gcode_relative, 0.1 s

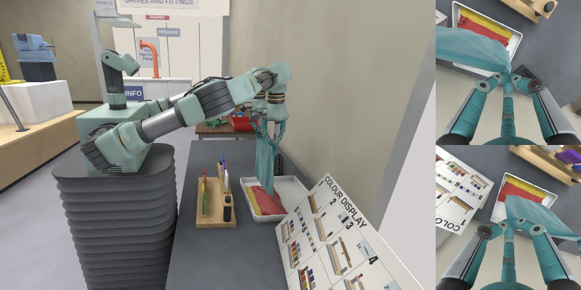R 612 -106 338, 8 0 -100, 13 99 1, 0, tips 0 -3 148, 8 7 148, -6 5 149. L 613 113 318, 7 0 -100, -81 59 -6, 0, tips 0 7 148, 6 -6 149, -7 -5 148. Base. Camera 331 -830 617, 9 93 -37, 100 -9 1

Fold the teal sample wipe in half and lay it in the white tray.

T1 G91 G1 X-1.1 Y0.3 Z-7.4 A0.0 B0.3 C0.0 S6.5
T2 G91 G1 X-0.9 Y0.3 Z-8.3 A-0.3 B0.1 C0.0 S7.3
